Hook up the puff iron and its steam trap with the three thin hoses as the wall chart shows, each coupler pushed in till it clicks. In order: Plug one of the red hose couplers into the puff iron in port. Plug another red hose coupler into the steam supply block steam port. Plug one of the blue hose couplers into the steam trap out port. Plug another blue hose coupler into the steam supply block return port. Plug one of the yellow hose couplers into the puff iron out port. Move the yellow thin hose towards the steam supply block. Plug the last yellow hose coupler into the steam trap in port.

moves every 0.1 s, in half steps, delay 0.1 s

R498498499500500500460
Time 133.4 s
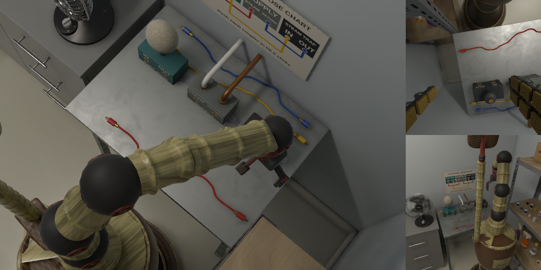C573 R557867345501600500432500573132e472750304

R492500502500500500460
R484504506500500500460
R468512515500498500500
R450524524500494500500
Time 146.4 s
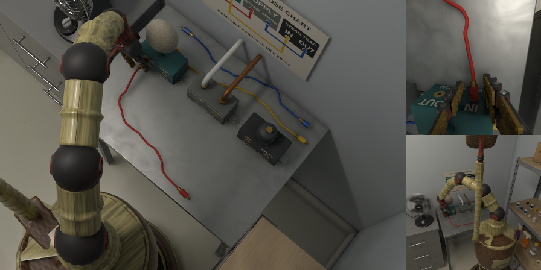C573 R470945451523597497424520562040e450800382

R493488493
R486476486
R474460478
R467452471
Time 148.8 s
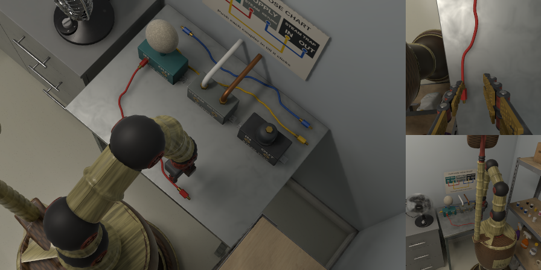C573 R508940352499600501571500570039e484772328

R522498460
R514496476
R508496488
hold
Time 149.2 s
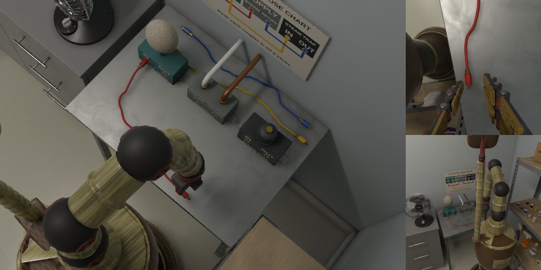C573 R511940346500600500573500569040e486772325

hold
hold
hold
R492506497500498500500
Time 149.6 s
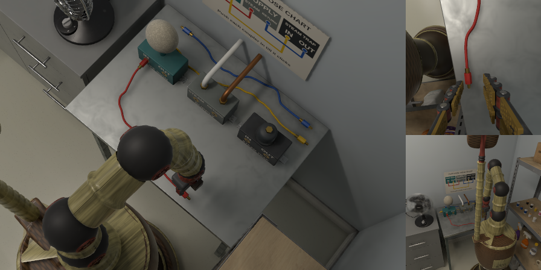C573 R511940346500600500572500569040e486772325

R484516494500496500500
R478530493500494500500e519522525
R481538492500494500500e526530529
R489542495e529536529
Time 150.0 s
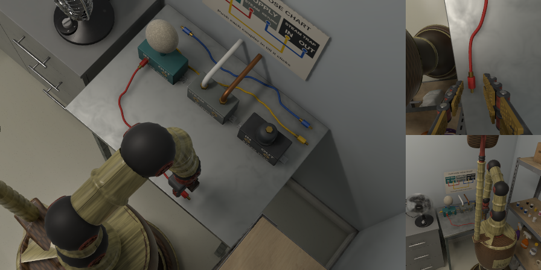C573 R508946345500600499570501572039e489776329

R495540497
R499528497
R498518496
R499508497
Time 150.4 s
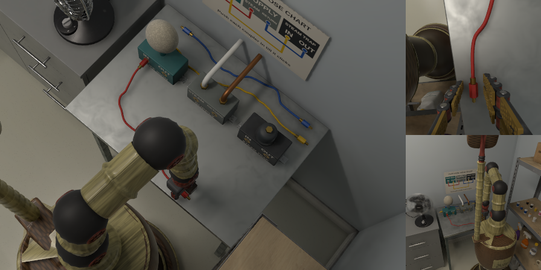C573 R507954345500600499569501572040e493782333

hold
hold
R499496497501500498460
hold
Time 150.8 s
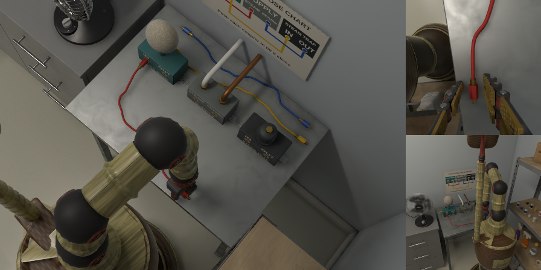C573 R507954345500600499569500572040e493782333

hold
hold
hold
hold
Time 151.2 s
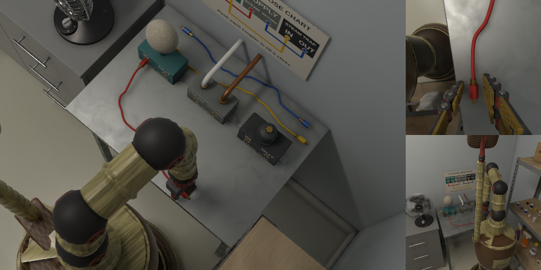C573 R507954345500600500569500572031e493782333

hold
hold
hold
hold
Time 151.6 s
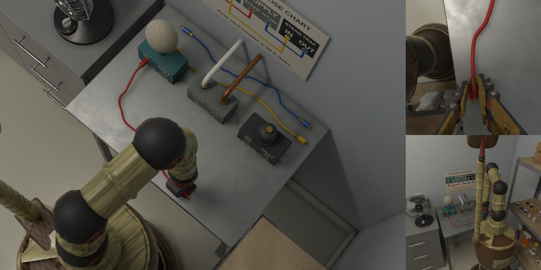C573 R507954345500600500569500572017e493782333

hold
hold
R499486497
R500472500
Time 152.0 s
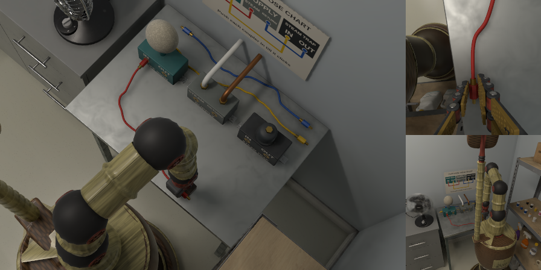C573 R507953345500600499569500572017e492782332

R500452507502496501500
R498440518499488502500
R497444541499472502500
R496458560499454502500
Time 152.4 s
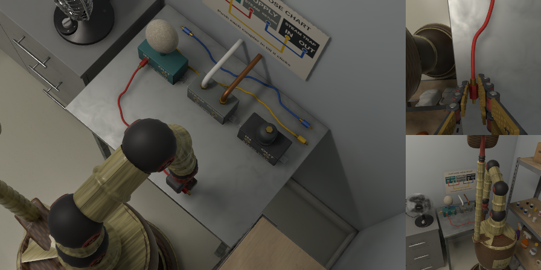C573 R507944348500600500565500576017e488775330

R496476574502440501500
R494488578502432501500
R494496578502430501500
R494498578502430501500
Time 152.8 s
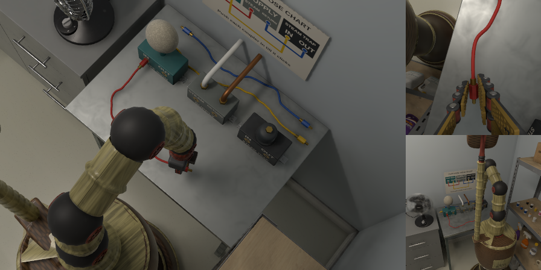C573 R506940364501600499525501597017e482773335

R495500576502430501500
R495498576502430501500
R494498578502430501500
R494500578502430501500
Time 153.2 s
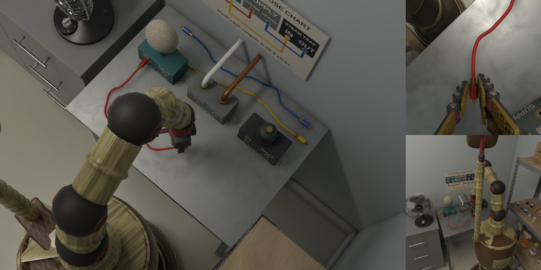C573 R505940383501600499467501595017e480776346

R498502578502430501500
R502504580503434502500
R507510579502448501500
R515512575502464501500
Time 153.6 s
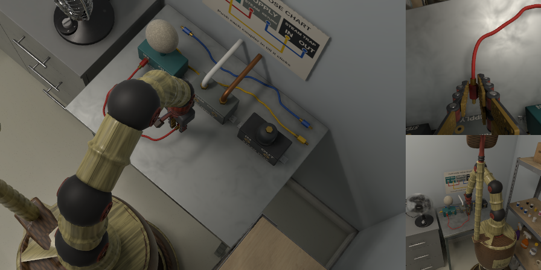C573 R505941398500600499431501572017e479780352

R519514558502482501500
R520514538
R517510521
R511506512
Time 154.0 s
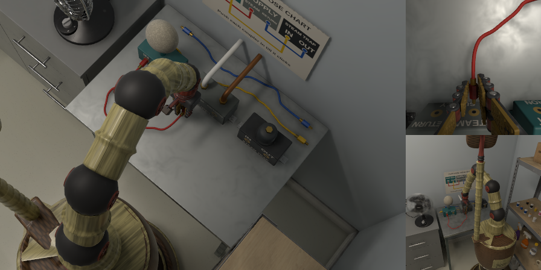C573 R509945410500600499423500564017e482787360

hold
R501498498
hold
R499496497500498500500
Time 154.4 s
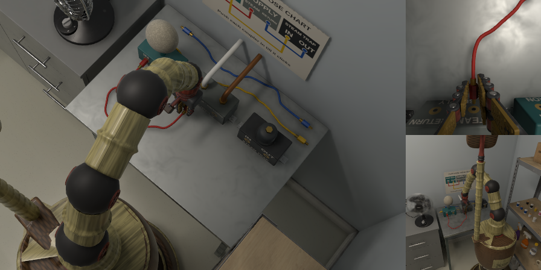C573 R510946412500600500423500564017e483789361

hold
R499496497500500500500
R501496498
R506496502500498500500
R512494508
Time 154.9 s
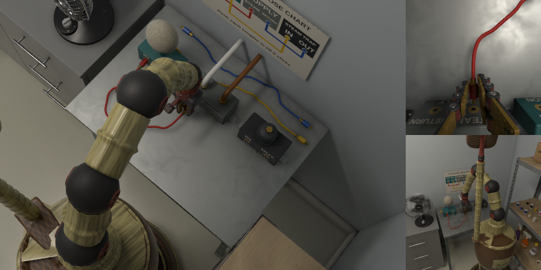C573 R510946412500600500423500564017e483789361

R512494511
R511494509
R506496506
hold
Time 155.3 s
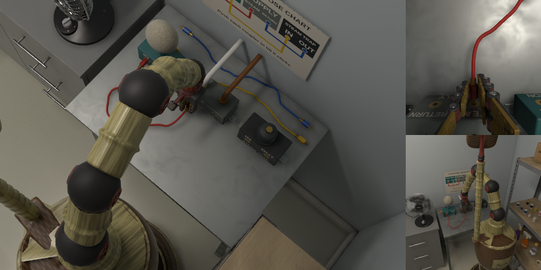C573 R512945414500600499422500563017e484790362

R501498498
hold
R501500498
R502500501
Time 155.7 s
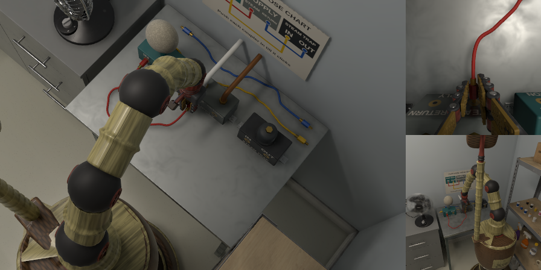C573 R513945414500600500422500563017e484790362

R503500502
R505498503
hold
hold
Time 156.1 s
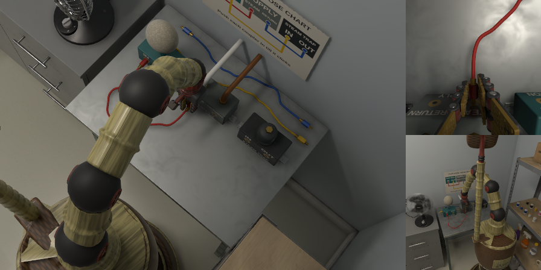C573 R513946415500600499422500563017e484790363

hold
R507496504
R511496509
R514496512
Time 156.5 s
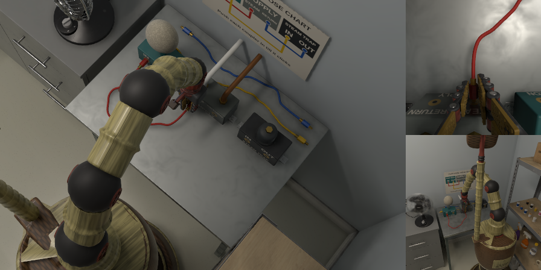C573 R513946415500600499422500563017e485791363

R514494512
R514494514
R518492517504500498500
R518492519
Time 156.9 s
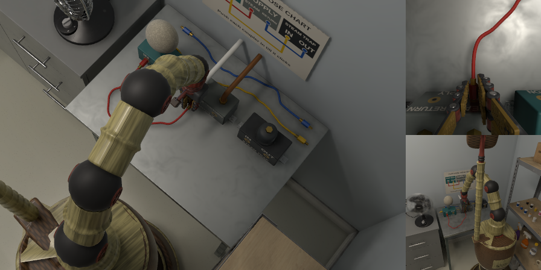C573 R514946416499600498422500562017e486792364

R520492521
R518490517
hold
R511492509
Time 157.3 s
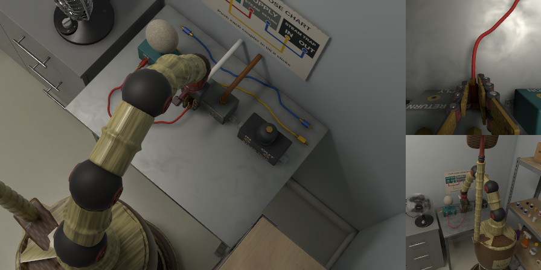C573 R515946417498600498422500562017e486793364

R504496501
R499496494
R497496491
R497496491
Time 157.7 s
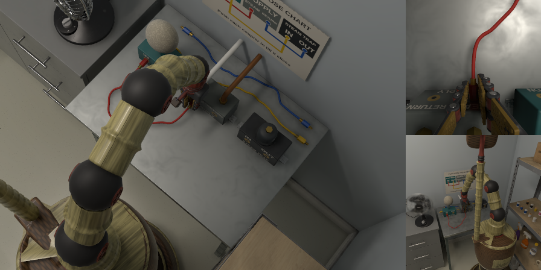C573 R514946417500600500422500562017e485791363

hold
hold
R497496491500500500522
hold
hold
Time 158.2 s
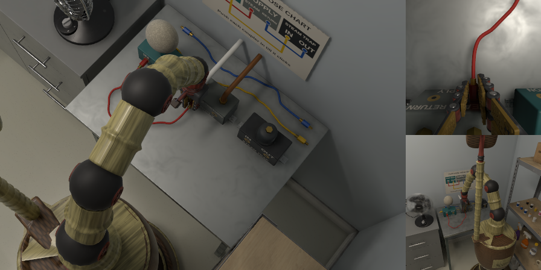C573 R514946417500600501422500562017e485791363

hold
R497496493
hold
hold
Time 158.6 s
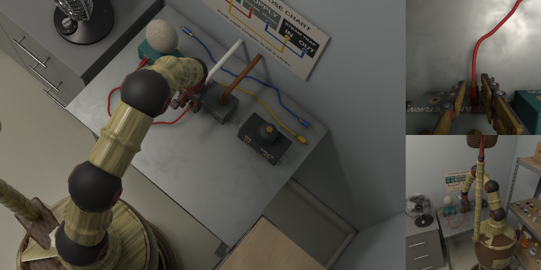C573 R514946416500600500422500562039e485791363

hold
hold
hold
R494486491500500500487
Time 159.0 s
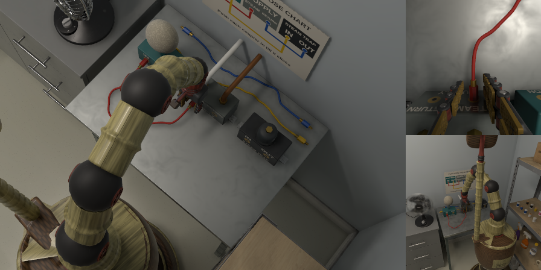C573 R514946416500600500422500562039e485791363

R489474483
R482454473
R471440464
R470434463500502500500
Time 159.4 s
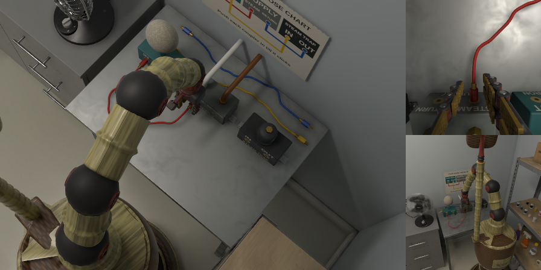C573 R510938411500600501422500562035e481783357

R477440463
R502448461499506502500
R533454455499512502500
R568458445502522501500
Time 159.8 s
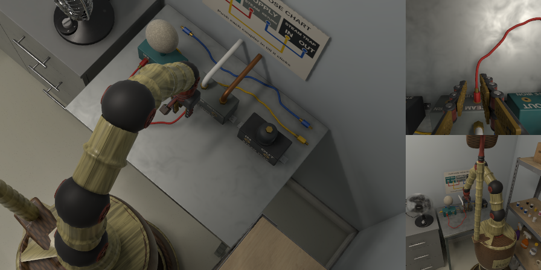C573 R509928404500600501424500565026e477775350

R593460432502530501500
R606460424504540501500
R612460423504550501500
R614462422503554499500
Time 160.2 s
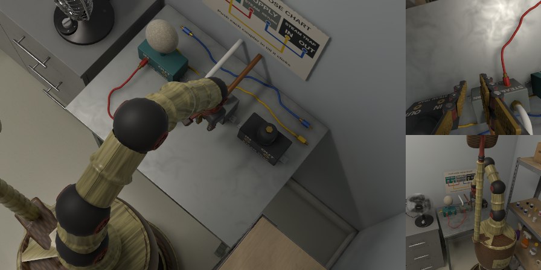C573 R528920390500600504442496582026e484770338

R615462425503554499500
R617462426504552498500
R618462432504552498500
R619466455503552499500
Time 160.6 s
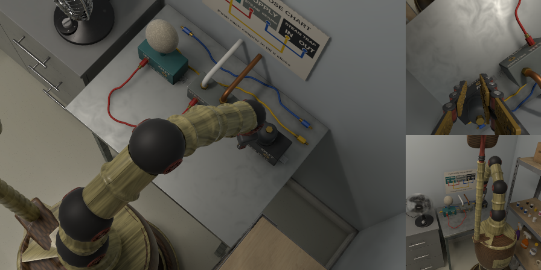C573 R556911373502600508482492598026e494768325

R620472486503550499500
R617484530503548499500
R611492567504550498500
R606496590504552498500
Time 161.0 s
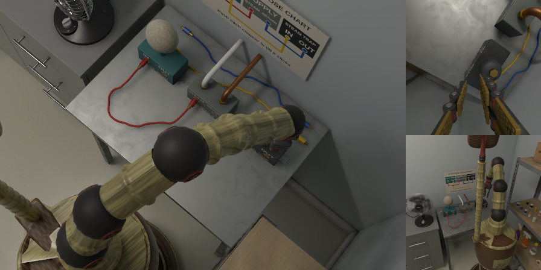C573 R578907374503599510514490598026e503772325

R598498599507552497500
R591506597507550497500
R584520587507544497500
R564548569505534496500
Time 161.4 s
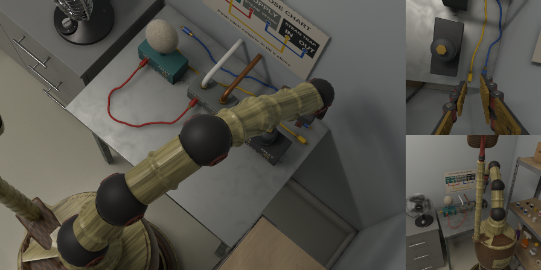C573 R602909396507599511552487584026e519790338

R544576549504526498500
R523596527504516498500
R508598513502510497500
R498588503502504497500
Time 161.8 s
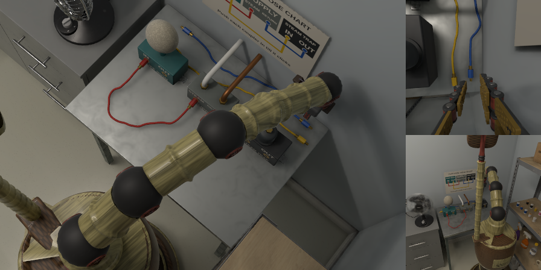C573 R609925403508599511563486576026e525803344

R496568499
R496546499
R496528499
R497510501
